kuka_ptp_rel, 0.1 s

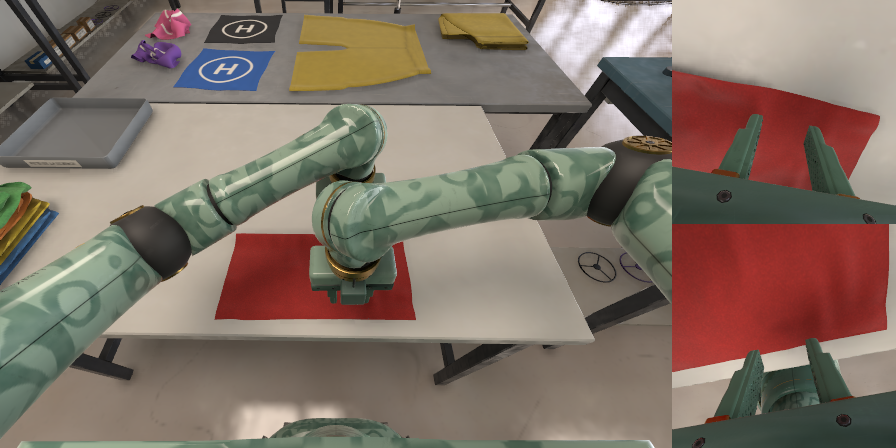R joints 85 18 -96 119 107 -107 136, 344 -22 63, 1 0 -100, 1 -100 0, 41. L joints 67 2 -65 82 103 -134 -62, 479 -25 64, 0 0 -100, 2 -100 0, 40. Torso joints 290. Base. Head 0 54. Camera 159 0 515, 59 0 -81, 0 -100 0

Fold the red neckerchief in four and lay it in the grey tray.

R: PTP_REL {A1 -0.01, A2 -1.71, A3 -0.16, A4 -1.40, A5 -0.02, A6 0.16, A7 0.28}
R: GRIP(43.9)
L: PTP_REL {A1 -0.36, A2 1.49, A3 0.11, A4 1.33, A5 0.24, A6 0.02, A7 -0.22}
L: GRIP(43.4)
